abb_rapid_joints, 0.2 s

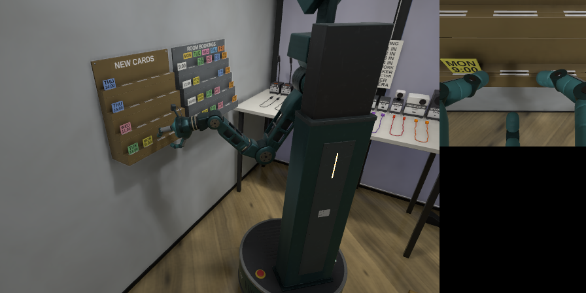R joints -84 21 114 -5 -55 137, 223 557 865, 58 58 -57, 41 -81 -41, 67, tips 0 -42 152, 36 21 152, -36 21 152. Torso joints 480. Base. Camera -862 534 1367, 87 -17 -46, -19 -98 -1
MoveAbsJ [-83.8,21.2,113.6,-4.9,-54.8,137.4], vmax, fine, tool0;
g_MoveTo 67.3;
Set_thumb [0.0,-42.1,152.4];
Set_index [36.4,21.0,152.5];
Set_middle [-36.1,20.9,152.4];
Set_torso [479.7];
Set_base [0.0,0.0,0.0];

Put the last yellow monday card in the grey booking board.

MoveAbsJ [-88.9,24.5,105.3,-11.4,-50.3,142.8], vmax, fine, tool0;
g_MoveTo 67.8;
Set_thumb [0.0,-42.8,152.4];
Set_index [36.6,21.2,152.5];
Set_middle [-36.2,20.9,152.0];
